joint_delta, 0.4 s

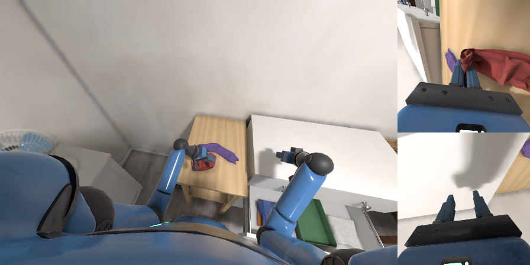R joints 23 5 129 13 -101 -16, 507 -342 456, 59 0 -81, 1 100 0, 44. L joints -7 1 108 44 -90 19, 463 10 353, 14 -72 -68, 0 69 -72, 10. Torso joints 697. Base. Head 11 52. Camera 104 15 1054, 61 12 -78, 20 -98 0

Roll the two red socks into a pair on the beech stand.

L556473455646557432495 B500500500
